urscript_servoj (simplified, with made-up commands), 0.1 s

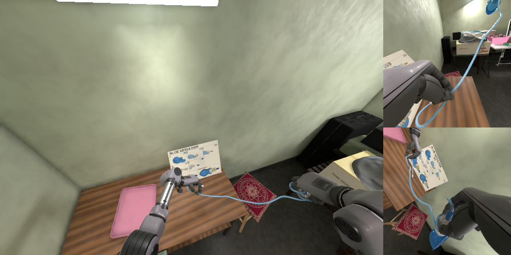R joints 19 41 128 41 -96 -19, 501 -394 525, 23 -36 -90, 80 59 -4, 26, tips 14 25 125, 22 65 125, 5 68 126, -12 43 56, -28 40 51. L joints 41 -9 42 47 -69 -43, 594 2 229, -28 -45 -85, -71 69 -13, 0, tips 15 -37 126, 21 -53 126, 5 -50 126, -12 -43 56, -28 -40 51. Torso joints 704. Base. Head 6 40. Camera 245 9 1028, 76 8 -64, 10 -99 0
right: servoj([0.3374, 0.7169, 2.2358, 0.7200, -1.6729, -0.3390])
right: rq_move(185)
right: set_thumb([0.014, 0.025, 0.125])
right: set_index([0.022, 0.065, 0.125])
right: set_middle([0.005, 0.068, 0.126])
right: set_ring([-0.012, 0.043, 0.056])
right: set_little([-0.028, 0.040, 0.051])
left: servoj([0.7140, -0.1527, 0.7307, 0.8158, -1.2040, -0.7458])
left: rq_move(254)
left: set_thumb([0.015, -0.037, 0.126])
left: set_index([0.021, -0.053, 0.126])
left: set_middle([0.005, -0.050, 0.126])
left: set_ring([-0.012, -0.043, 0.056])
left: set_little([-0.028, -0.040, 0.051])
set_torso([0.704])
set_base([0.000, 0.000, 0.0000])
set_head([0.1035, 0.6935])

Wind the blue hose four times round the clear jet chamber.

right: servoj([0.3244, 0.7304, 2.2381, 0.7383, -1.6804, -0.3229])
right: rq_move(224)
right: set_thumb([0.019, 0.062, 0.111])
right: set_index([0.021, 0.048, 0.119])
right: set_middle([0.005, 0.049, 0.118])
right: set_little([-0.027, 0.040, 0.051])
left: servoj([0.7100, -0.1524, 0.7329, 0.8125, -1.2042, -0.7526])
left: rq_move(255)
left: set_thumb([0.016, -0.055, 0.120])
left: set_index([0.020, -0.045, 0.123])
left: set_middle([0.005, -0.043, 0.123])
left: set_little([-0.027, -0.039, 0.051])
set_base([0.000, 0.000, 0.0003])
set_head([0.1014, 0.6940])
